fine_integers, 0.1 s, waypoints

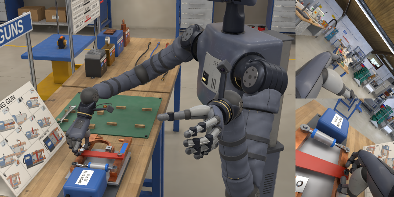R 554 -201 54, 0 -1 -100, 68 74 -1, 15, tips 17 26 106, 17 68 107, 7 43 74, -10 40 66, -21 39 59. L 461 488 501, 100 7 4, 8 -99 -11, 96, tips 15 12 123, 21 -106 124, 4 -106 125, -13 -107 122, -28 -104 102. Base. Camera 737 1124 872, -30 -86 -41, -94 33 -1
55387,-20118,5357,11406,29257,-234,1512,1682,2576,10632,1710,6831,10747,651,4345,7375,-962,4033,6608,-2123,3916,5942,46137,48822,50096,-20942,348,-21621,9600,1503,1196,12310,2111,-10565,12424,397,-10618,12530,-1256,-10691,12154,-2816,-10437,10222,0,0,0

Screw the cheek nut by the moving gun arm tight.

55489,-20116,5464,2283,31342,-58,1595,1766,2566,10634,1721,6915,10759,652,4375,7290,-964,4032,6584,-2096,3921,5891,46173,48879,50085,-20946,345,-21617,9600,1501,1195,12310,2112,-10563,12425,397,-10616,12531,-1257,-10692,12153,-2816,-10436,10223,-4,-3,-5
